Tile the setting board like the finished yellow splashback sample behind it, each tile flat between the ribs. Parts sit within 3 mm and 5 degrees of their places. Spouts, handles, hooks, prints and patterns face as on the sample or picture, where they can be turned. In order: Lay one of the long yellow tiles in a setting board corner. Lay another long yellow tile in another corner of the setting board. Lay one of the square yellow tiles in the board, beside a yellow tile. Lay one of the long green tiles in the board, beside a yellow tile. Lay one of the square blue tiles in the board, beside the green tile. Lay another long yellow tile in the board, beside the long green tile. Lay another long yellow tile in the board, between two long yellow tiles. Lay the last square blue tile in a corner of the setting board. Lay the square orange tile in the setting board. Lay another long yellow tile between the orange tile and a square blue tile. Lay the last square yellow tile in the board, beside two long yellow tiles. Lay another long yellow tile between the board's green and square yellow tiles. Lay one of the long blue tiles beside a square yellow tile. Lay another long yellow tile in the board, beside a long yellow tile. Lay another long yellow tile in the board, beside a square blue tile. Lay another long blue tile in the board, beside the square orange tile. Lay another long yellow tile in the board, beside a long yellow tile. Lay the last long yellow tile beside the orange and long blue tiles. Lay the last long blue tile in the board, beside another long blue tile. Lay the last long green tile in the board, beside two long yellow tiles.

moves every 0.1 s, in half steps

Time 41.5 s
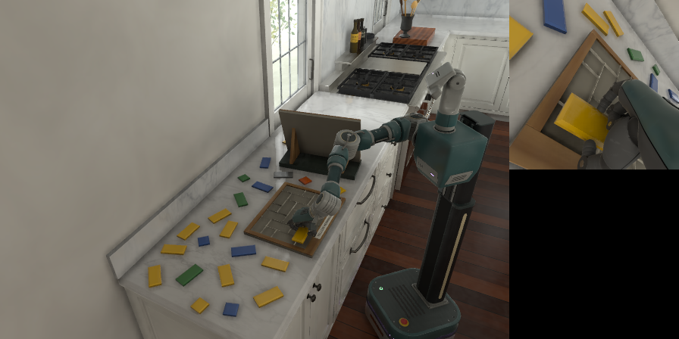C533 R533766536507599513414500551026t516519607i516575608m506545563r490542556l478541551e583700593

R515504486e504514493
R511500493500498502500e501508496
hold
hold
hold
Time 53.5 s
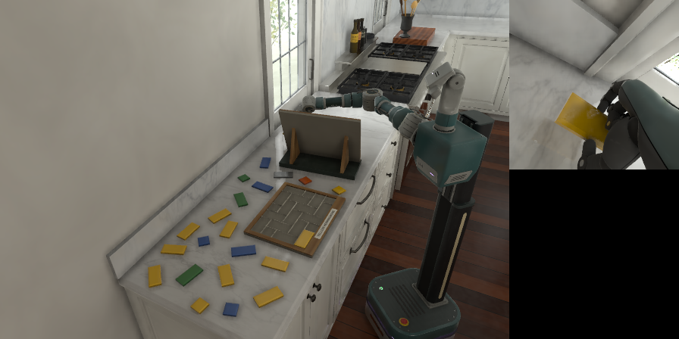C533 R540760738499600500427500569025t516519607i516575607m506544566r490541559l479540553e640704706

R541406474500514500500m500500497r500501498l500501498
R552410467501520498500
R557412464501522498500
R559414461501524498500m500501499r499501499l500501499
R559416461501524498500
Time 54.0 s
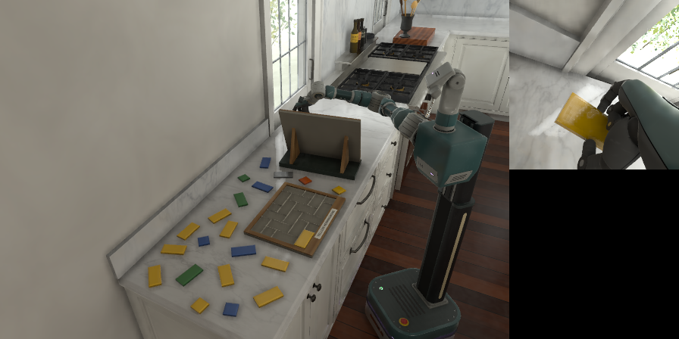C533 R553736729499600502442498582025t516519607i516575607m506544563r490542557l478541551e649709708

R559418461499524496500
R559416461499524496500
R558416459501524496500
R547430466501520498500
R530456478500512498500
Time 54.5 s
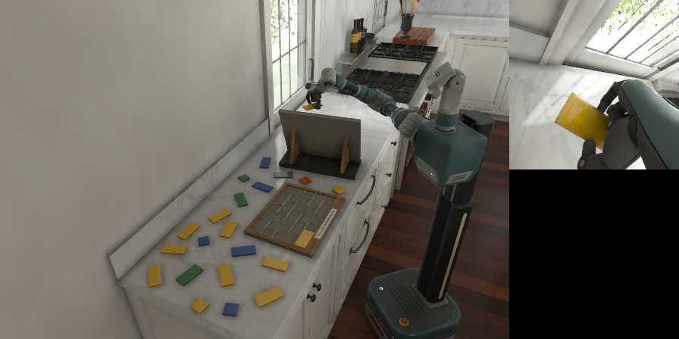C533 R567716721501600503460498592025t516519607i516575607m506545563r490542556l478541551e649708708

R516476488500506498500
R512484489500504498500
R512482489500504498500
R514480490500504498500
R514482490502506500500
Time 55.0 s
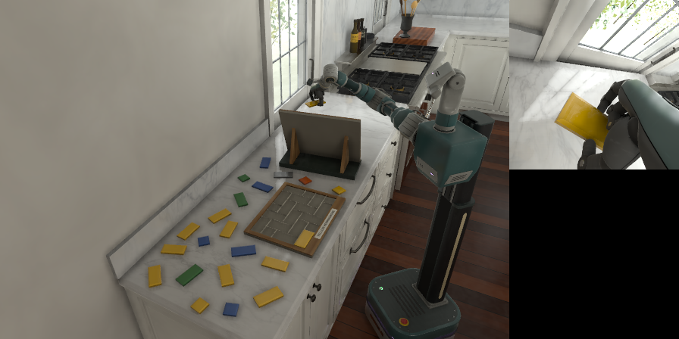C533 R570712719502600502464499593025t516519607i516575607m506545563r490542556l478541551e648707708

R512482491502506500500
R515482492500504500500
R514482490500504500500
R514482490500506498500
R514480490500506498500
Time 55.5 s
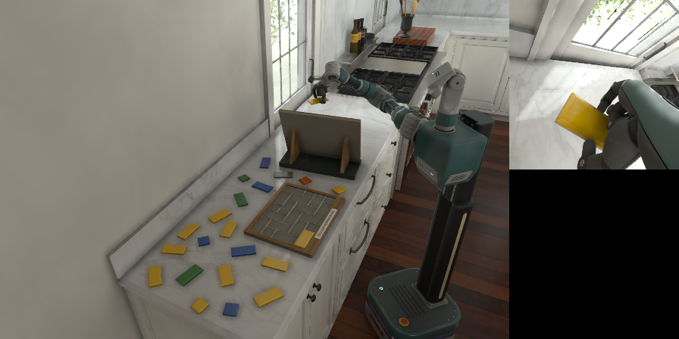C533 R573707717503600503469498595025t516520607i516575607m506545563r490542556l478541551e649703708

R514478488500504500500
R514478490500504500500
R514478490500506500500e527454500
R516478490500506500500e522456499
R516478488502506500500e518462498
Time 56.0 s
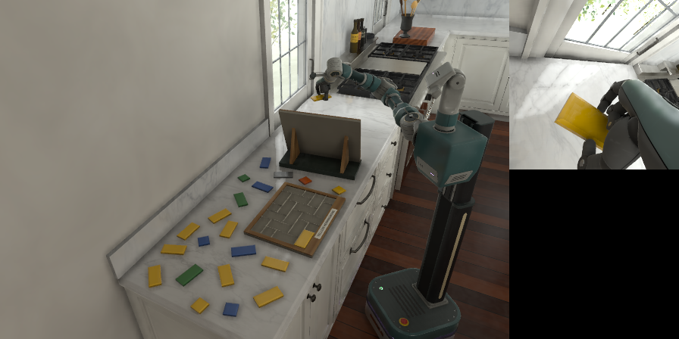C533 R576702715503600502473498596025t516520607i516575607m506545563r490542556l478541551e653692708

R514480488e514468497
R512480489500504500500e516468496
R521468487500508500500e521454493
R536448477500516500500e533422484
R548428468500520500500e542396471
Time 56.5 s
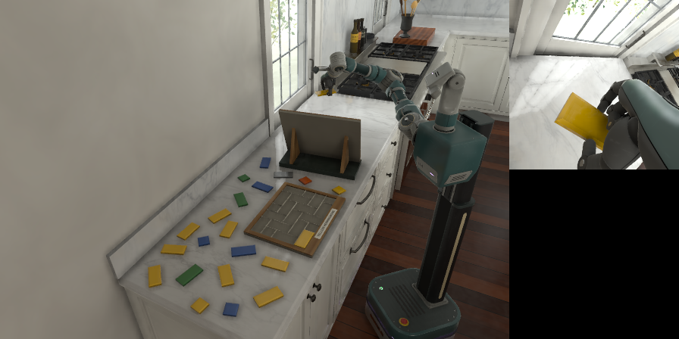C533 R582693711503600503483498598025t516520607i516575607m506545563r490542556l478541551e659680706

R555418462502522500500e544386459
R557416462501522498500e546390450
R551422465500522498500e542402445
R544432469500520498500e536420446
R535448475500514500500e527442457
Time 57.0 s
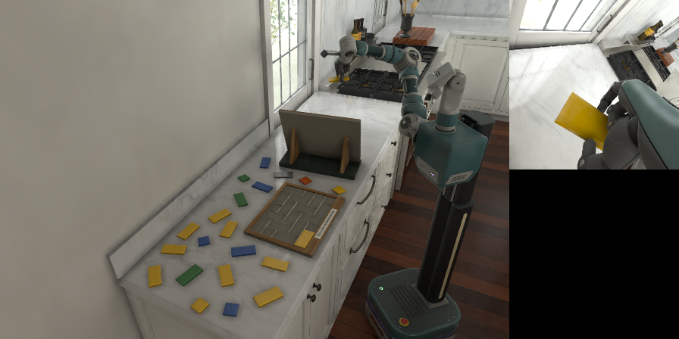C533 R595674703505600503502497600025t516520607i516575607m506545563r490542556l478541551e670652693

R524464482500510500500e519462469
R514482490
hold
hold
R500498498
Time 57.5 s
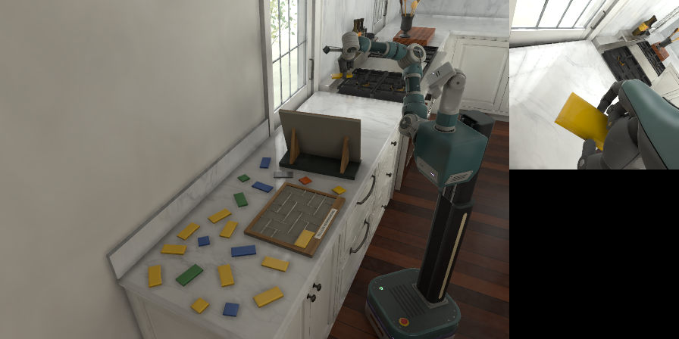C533 R598670701505600503505497600025t516520607i516575607m506545563r490542556l478541551e673647689

hold
B503503500
B509508499
R501498496 B517515498
B523521497
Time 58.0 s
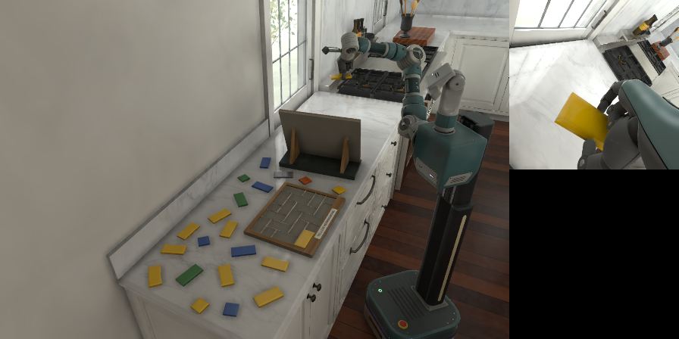C533 R595670697505600503505497600025t516520607i516575607m506545563r490542556l478541551e670646685

B529526497
B534531497
B538535496
B542539495
B546541495
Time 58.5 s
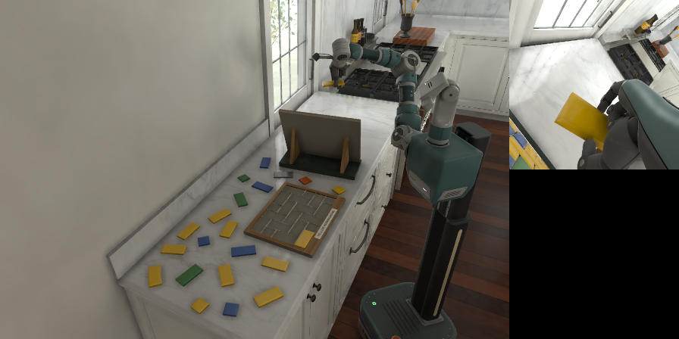C533 R582670675505600503507497600025t516520607i516575607m506545563r490542556l478541551e658646664

B549544495
B551546495
B553548494
B553548494
B553547494
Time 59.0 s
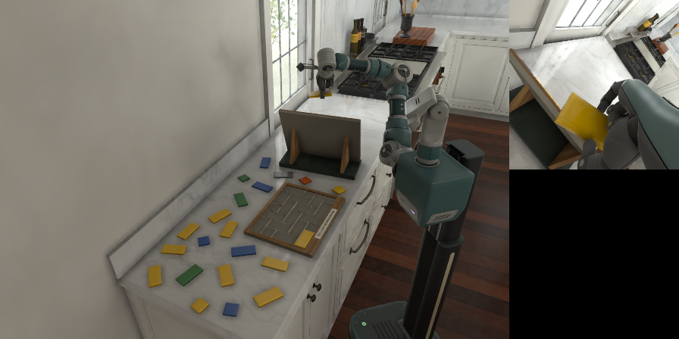C533 R563670646506600503509497600025t516520607i516575607m506545563r490542556l478541551e639647634

B552546495
Rt500514496i503485495r500501499 B550545495
B547543495
B544540495
B540536496
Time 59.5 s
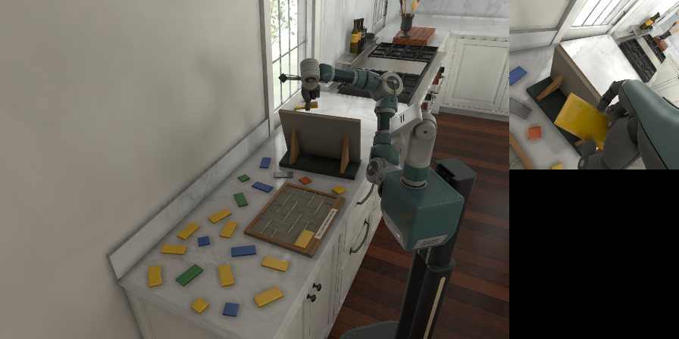C533 R544670620506600503511497599025t516520607i517575608m506545563r490543556l478541551e620647605

B535532496
B530527497
B524522497
B518517498
B512511498
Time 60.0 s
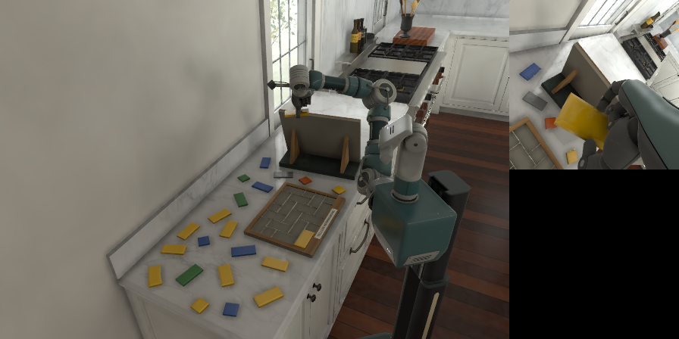C533 R535670606506600503512497599025t516520607i517575608m506545563r490543556l478541551e610647589

B506506499
hold
hold
hold
hold
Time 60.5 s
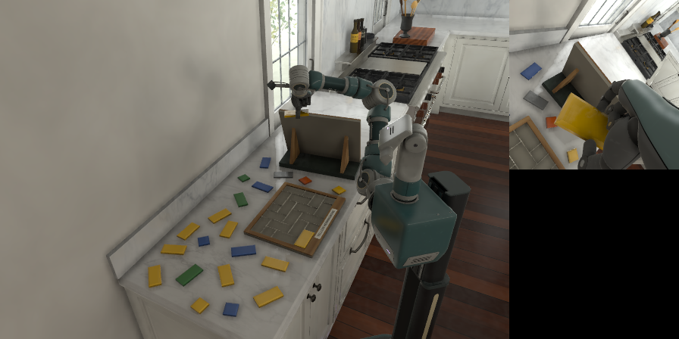C533 R535670606506600502512497599025t516520607i517575608m506545563r490543556l478541551e608647588

hold
R494512489500496500500e503496497
R486530483500490500500e506492492
R479548473499482498500e501502502
R472560465499478498500
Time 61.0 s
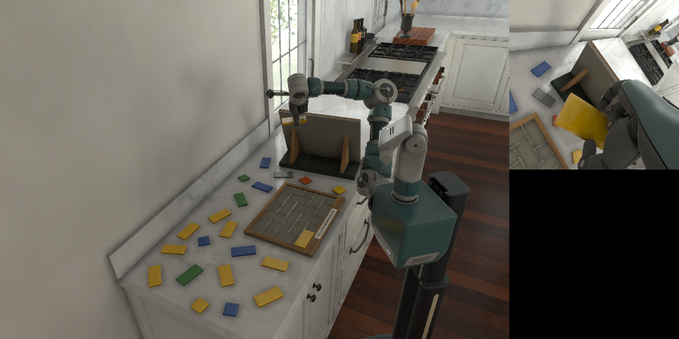C533 R531678601506600503502497600025t516520607i517575608m506545563r490543556l478541551e609646586

R465572461499474498500
R462580460499472498500
R463584455499472498500
R463584455499470498500
R463584455499470496500
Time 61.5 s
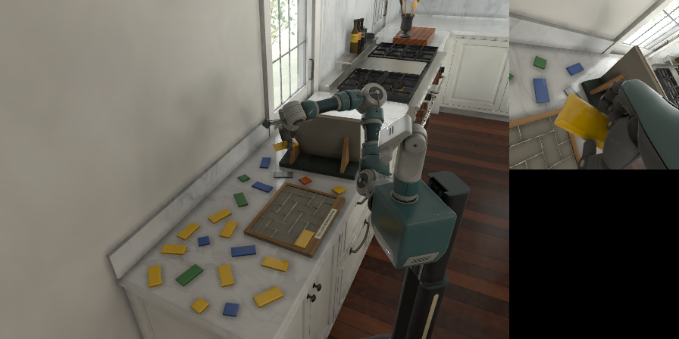C533 R521700591508600504476498597025t516520607i517575608m506545563r490543556l478541551e603652593

R461584456499470496500
R461582456499470498500
R461582456499470498500
R462582453501470497500
R460582454501470497500
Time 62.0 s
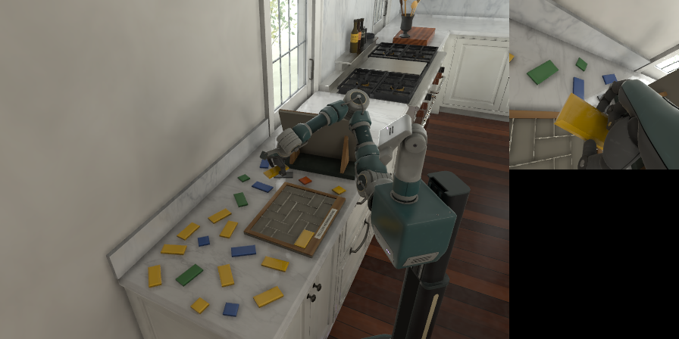C533 R510723579510599507450499587025t516520607i517575608m506545563r490543556l478541551e589660598

R460580454502468499500
R460580454502468499500
R460580452501468497500
R458582453501468497500t502514496i501485495
R458582454502468499500
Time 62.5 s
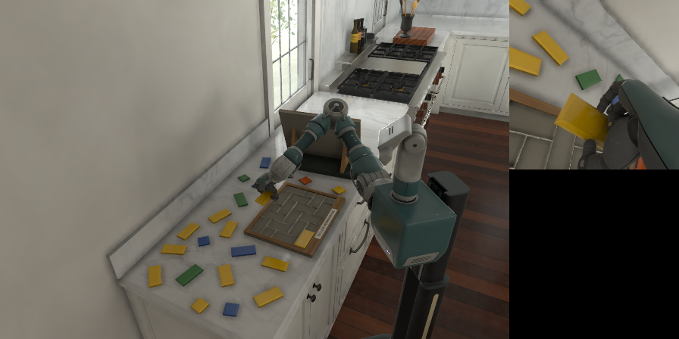C533 R499745567511599511427500568025t516519607i516575608m506545563r490543556l478541551e572668599

R461580456502470499500
R467576462502474499500
R474570470501480502500
R486556481501488502500
R495542491
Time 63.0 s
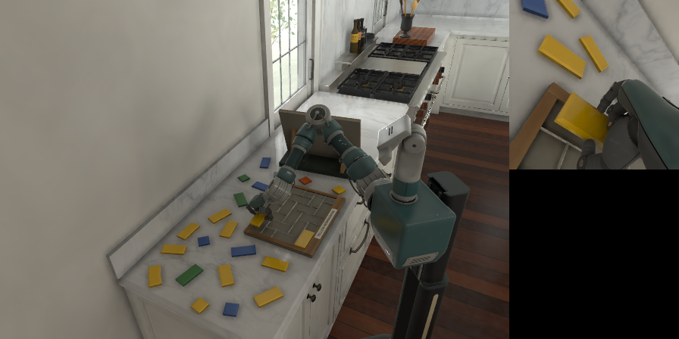C533 R493764560510599514415501553025t517519607i516575608m506545563r490543556l478541551e556671594

R499520496
hold
hold
R502498499
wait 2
R502498499
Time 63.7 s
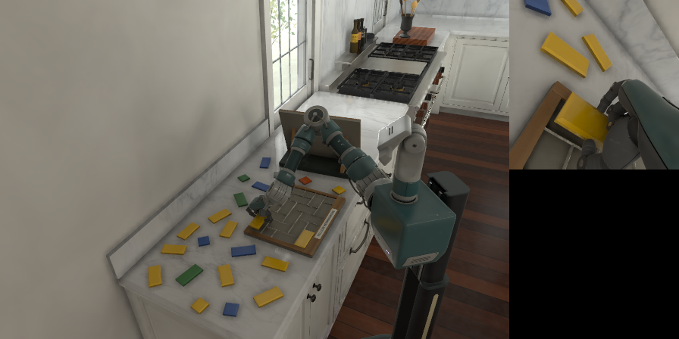C533 R492766560509599514415500553025t517519607i516575608m506545563r490543556l478541551e554672593

R502500499
Re504510507
R502498499
hold
hold
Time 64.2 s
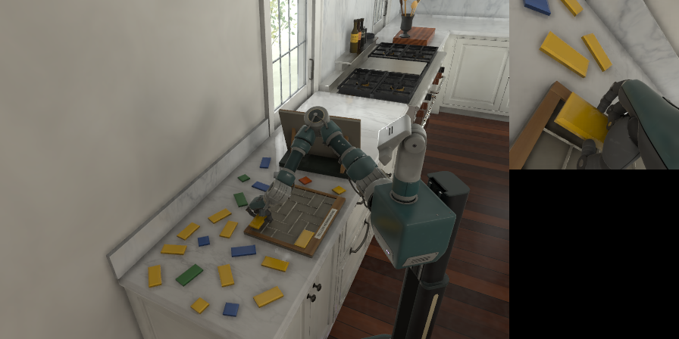C533 R492766560509599514415500553025t517519607i516575608m506545563r490543556l478541551e554673594

R504510499501492502500
R504520499499484503500
R504522499
R503518497500496500500
R500512494
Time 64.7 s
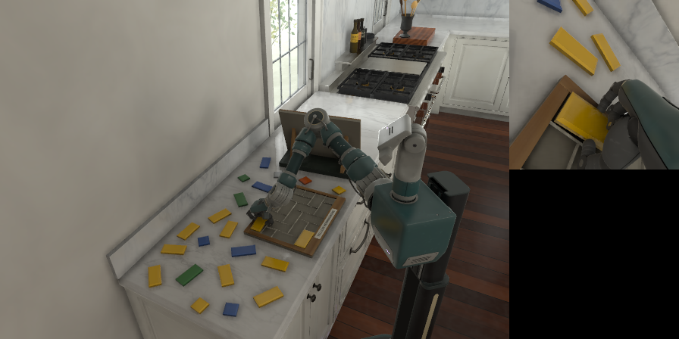C533 R492771560508599514412500547025t517519607i516575608m506545563r490543556l478541551e554675595

R500506494t499514496
R501502496
hold
hold
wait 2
R503498497500502500500
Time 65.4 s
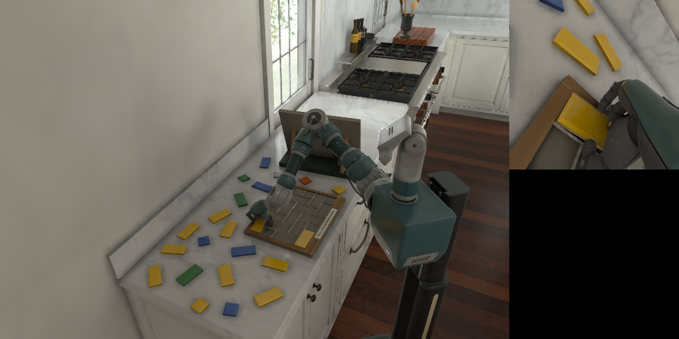C533 R492772559508599514412500547025t516520607i516575608m506545563r490543556l478541551e553675594

R503500495500506500500
hold
hold
hold
R501498497t500507498i501492497
R501496497t499500500i500499500
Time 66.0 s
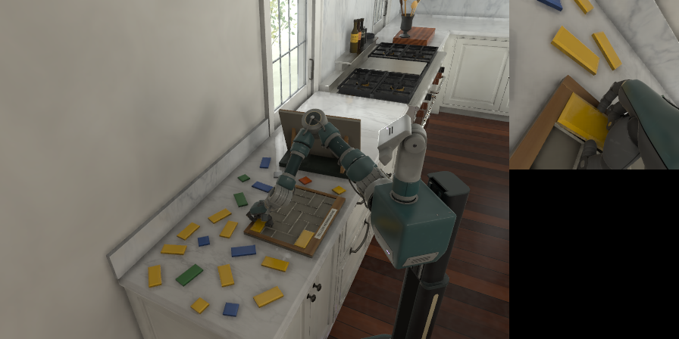C533 R492772559508599514413500549026t515519607i516575608m506545563r490543556l478541551e552675593

R501494497t499499500i500501500
R504494499t499499500i500502500
R504492499t499498501i500502500
R504488499t500497502i500502500
R501482497t501496502i499503502m500499504r500499504l500500502
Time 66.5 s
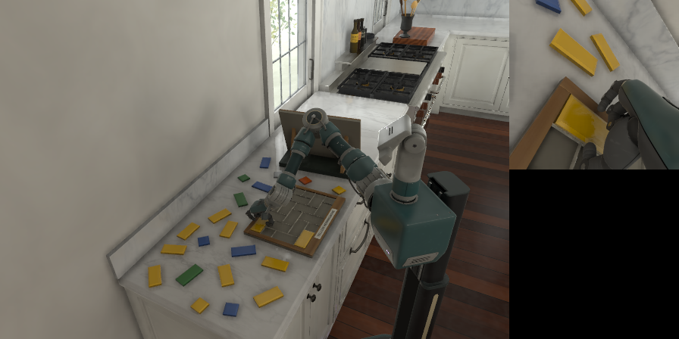C533 R492770559508599514413500549031t514516608i516578608m506545563r490543556l478541551e553674594

R501474497m500498507l500499503
R504462499m500499508r500497504l501498506
R504454499m500500506r500499505
R504460499m500501504r500499505l500500503
R503470497m500500503r500500504l500500502
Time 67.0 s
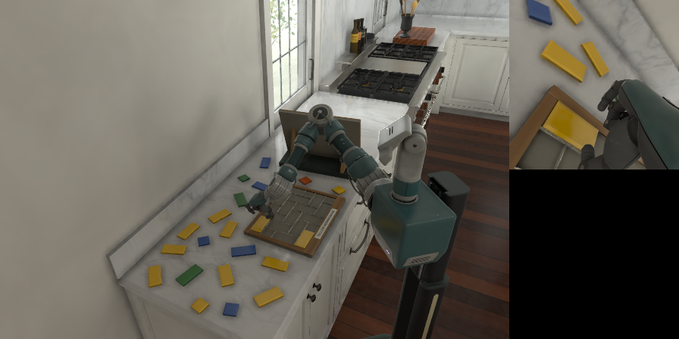C533 R492760559508599514413500549033t515514609i515580610m506544573r490540564l478540557e558671595

R501482497m500500502l500500502
hold
Rr500500501
hold
Ri500500501
Rt501498503i500503505m500500504
Rt503491510i502511512m499505522
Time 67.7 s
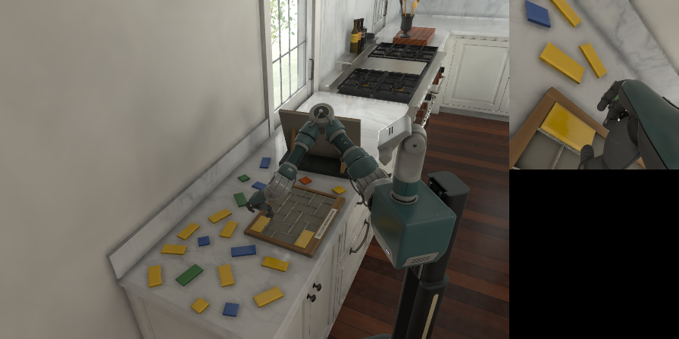C533 R492759559508599514413500549036t516512611i515583614m506543578r490540566l478540559e559671595

Rt500483514i504519513m498528544
Rt500479510i505517508m499552543
Rt498484503i506511502m500554525
Rt499493499i505505499m502533505
Rt499497499m502516499
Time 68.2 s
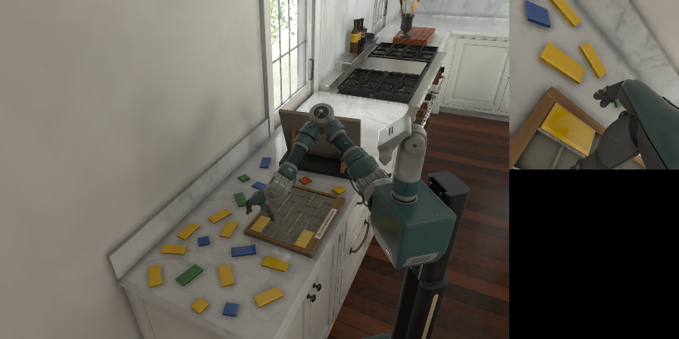C533 R492759559508599514413500549096t515489623i523604625m505602625r490540566l478540559e559671595

Rm501506500
hold
hold
R505498515500504500500
R505498534499510503500
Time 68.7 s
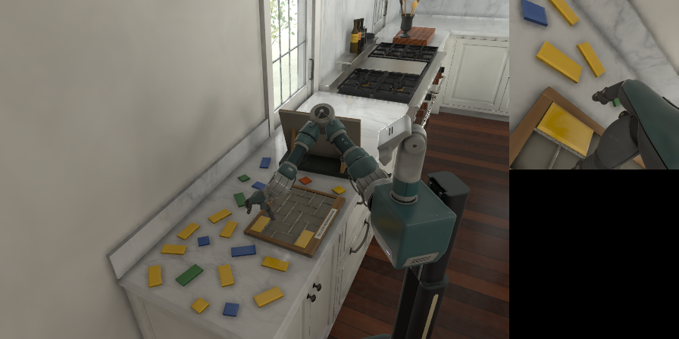C533 R492759561508599514414500551096t515488623i523602626m506606626r490540566l478540559e560671596

R506498559499518503500
R507498575498522501500
R509500587496526501500
R509500594497528503500
R510498598499528503500
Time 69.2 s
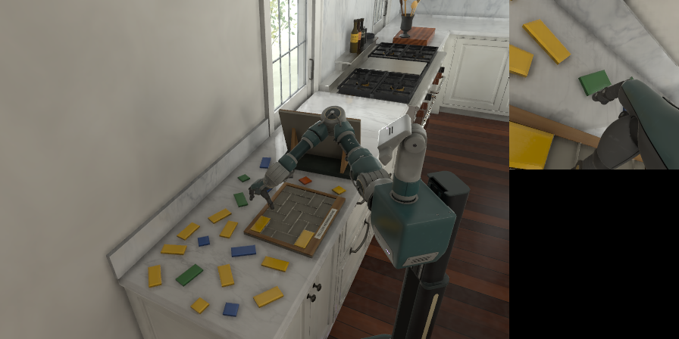C533 R494759583509599509427500569096t515488623i523602626m506606626r490540566l478540559e572678603

R509496600499528503500
R509498600499530504500
R508498600499530504500
R508498600499528503500
R508496600499528503500
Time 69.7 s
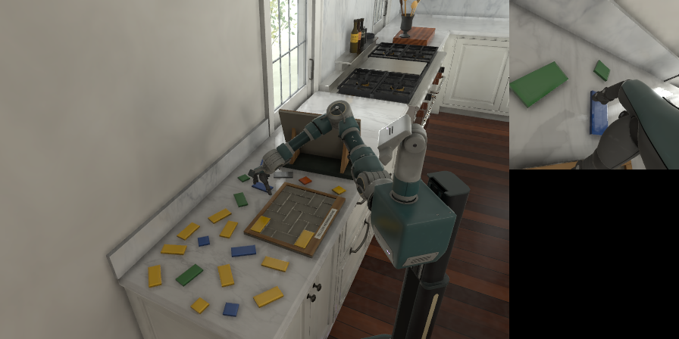C533 R495759611508600504448501585096t515488623i523602626m506606626r490540566l478540559e578672602

R510496598499530504500
R510496598499530504500
R509498600499528504500
R509500600499528504500
R510500598499530504500
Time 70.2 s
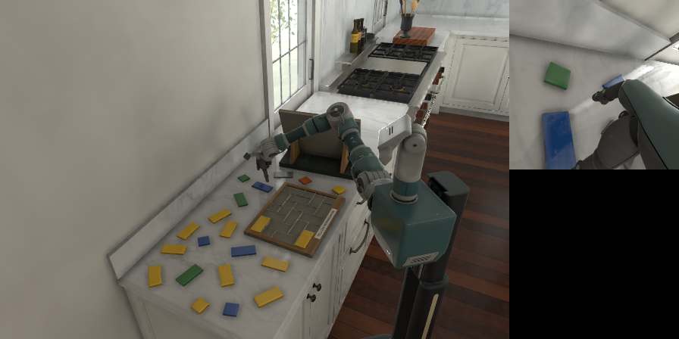C533 R497759638505600501473500596096t515488623i523602626m506606626r490540566l478540559e578674603

R510498598499530504500
R510498598501528504500
R509498596501528504500
R510498577501522502500
R510500558501516502500
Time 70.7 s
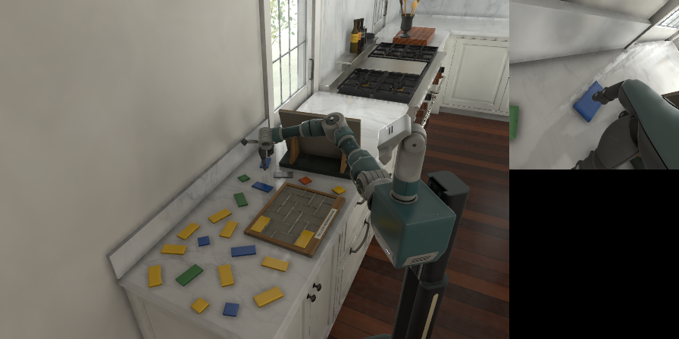C533 R498759662503600500496501600096t515488623i523602626m506606626r490540566l478540559e574687606

R507496548501514504500e494586508
R511498547501514504500
R514504544501514502500
R515506539500514500500
R506506534500512500500
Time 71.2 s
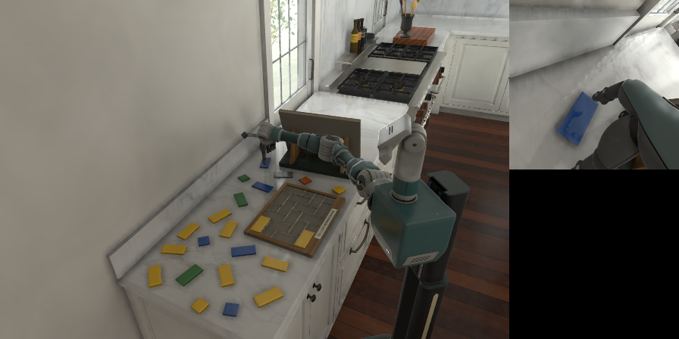C533 R500759675501600499509501600096t515488623i523602626m506606626r490540566l478540559e570711605

R505504534503512501500
R504508532503510501500
R504510526503508501500
R504506511
hold
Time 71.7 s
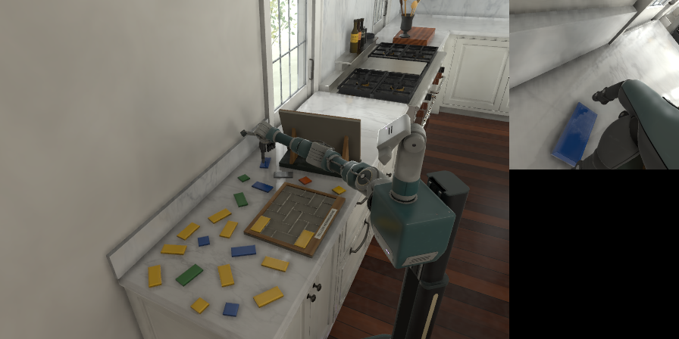C533 R499761682500600500516500599096t515488623i523602626m506606626r490540566l478540559e558716600

hold
R507496496
R505498496500502500500
hold
hold
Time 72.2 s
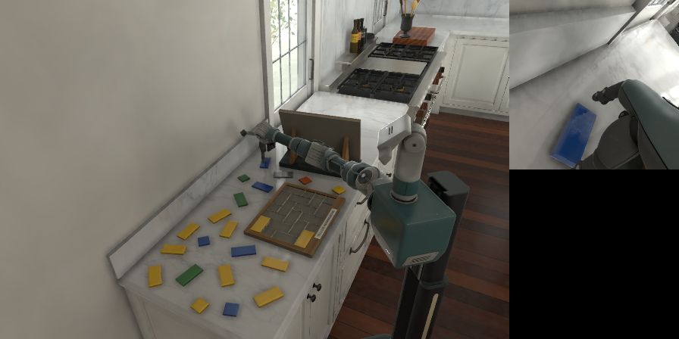C533 R499761682500600500517500599096t515488623i523602626m506606626r490540566l478540559e557716600

Ri498504499m498500500
hold
Ri498503499
hold
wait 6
R511518496501502502500
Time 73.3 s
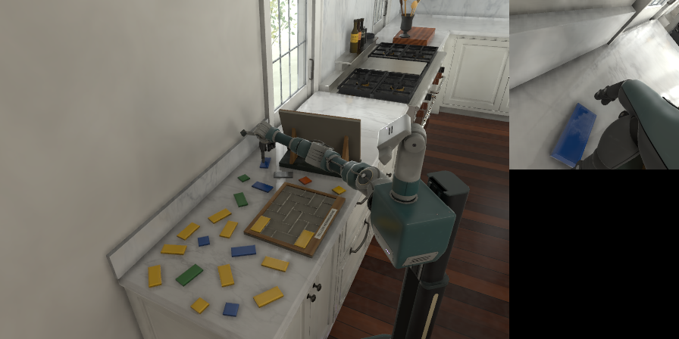C533 R500761682500600500517500599096t515488623i521606624m504606626r490540566l478540559e557716600

R515540500501504502500e496504499
R515544502500504500500e488502495
R513530500500504500500e485502492
R509520495e487502493
R506512494
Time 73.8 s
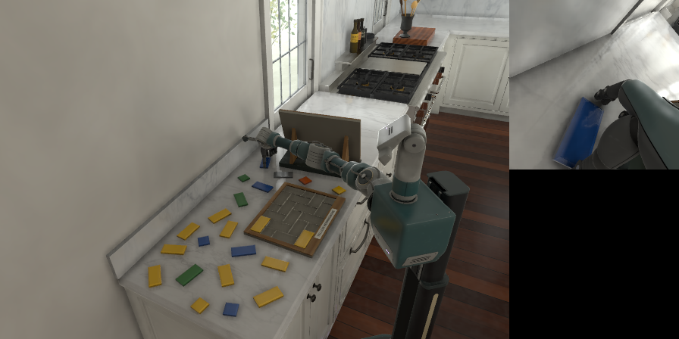C533 R501771684500600500520500598096t515488623i521606624m504606626r490540566l478540559e557716599

R506504494
hold
Rm499501499
hold
Rt500508502i503497501m502497500
Rt500506502i503495502m502493501
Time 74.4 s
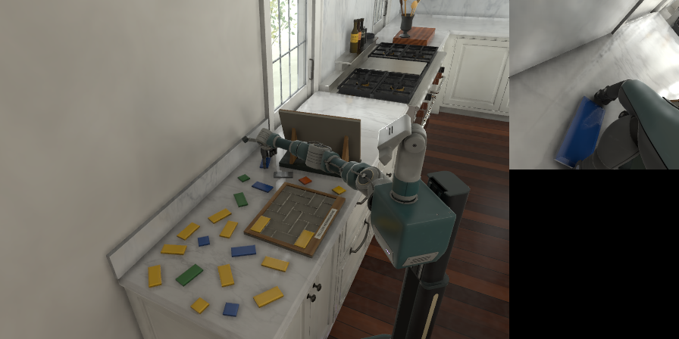C533 R501771684500600500520500598096t515489623i522605625m504606624r490540566l478540559e557716599

Ri502495501
Ri500495500m501493501
Rt500501500i500499500m501494501
Rt501500500i500502500m501494501
Rt500501500
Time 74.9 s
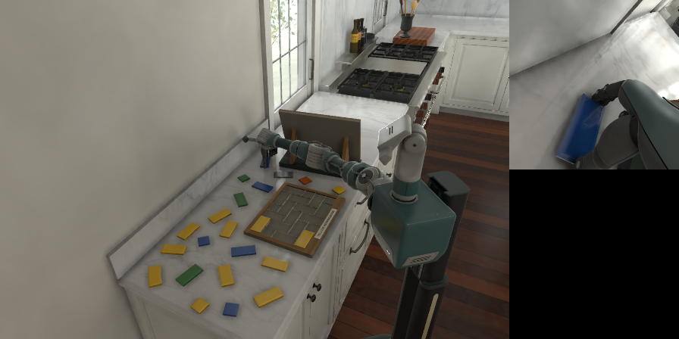C533 R502771684500600501520499598095t515492624i524602625m506602625r490540566l478540559e557716599

Rm500494500
hold
Rt500502501m500499501
Rt500508502i500498501m500497501r500500499l501500499
Rt500511502i500496501m500495501r500500497l501500497
R506498494
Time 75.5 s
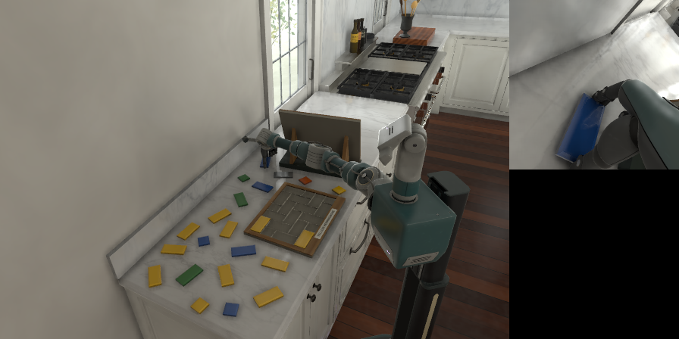C533 R501771684500600501520499598093t515494625i524601626m506602625r490540565l479540558e557716599

R505484494m500494501r500500497l501500497
R506464492r500500497
R512440479502492499500t500507501i500499500m500496500l500500498
R520432462504482499500t500503501i500501500r500500497l500500498e590438545
R526446444503470497500t500503500i500502499m500499500l500500498
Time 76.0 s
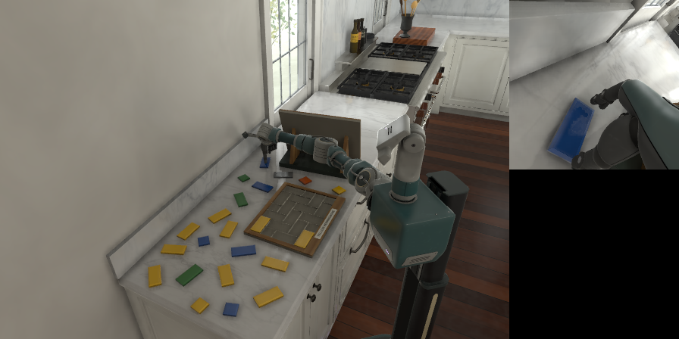C533 R502761680501600502514498599079t515502626i523595627m506596626r490540560l479540554e568709605

R532474429500464494500t500497499i500504498m500496500r500500506l500499505
R532490421498462492500t500496498i500504498
R532498421498462492500t500497499m500496500r500501505l500500505
R532498423500460494500t500501499m500495500
R533498425500460494500t500503500m500495500
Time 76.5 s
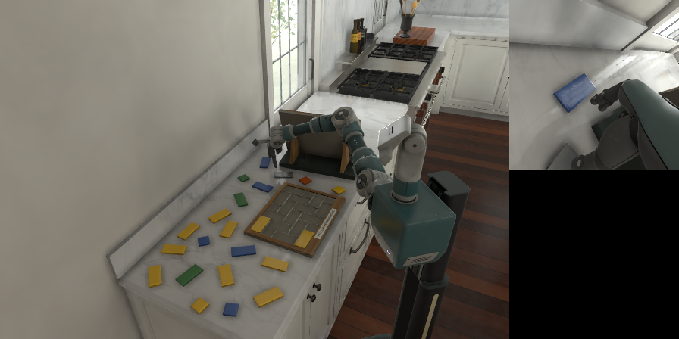C533 R511759661507600503479499598078t515500625i523595627m506590626r490540566l479539559e586679606

R533498425502462493500t500503500i501504498m500495500
R533500425502462493500t500504500i501509498m500495500
R533500425502462493500m500495500e539460485
R533498425502462493500t500504500m500495500e539466485
R533500425505462494500t500504500m500495500
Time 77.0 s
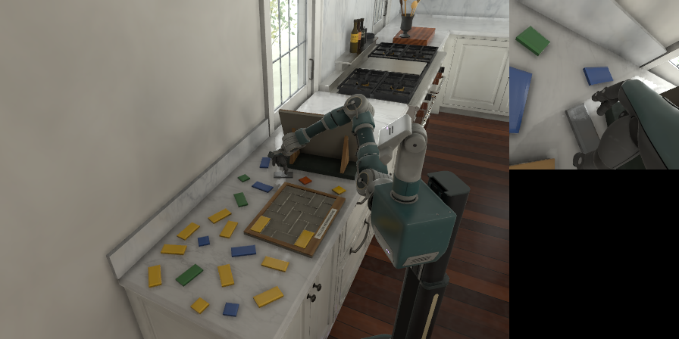C533 R520759641511599508447499585071t515505625i524601626m506582626r490540566l479539560e597665601

R533500425505462494500t500504500m500494500
R533500425505462494500t500503500m500494500
R532500427505462494500t500503500m500494500e540486487
R529502432505464494500t500503500m500494500e539494490
R527504439503470497500t500503500m500494500e531496490
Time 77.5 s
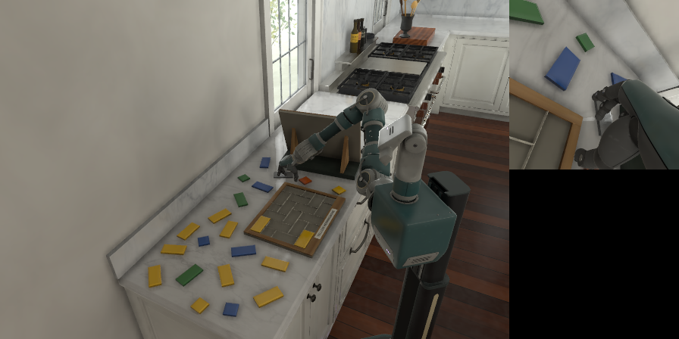C533 R528759623512598517421499561062t515510625i524602626m506573626r490540566l479539560e607659596

R521510454503478497500t500503500m500494500e520498496
R513514467501484497500t500503500m501494500
R505512484t500503500m501494500
R502504493500498500500t500503500m500494500
Rt500503500m500494500
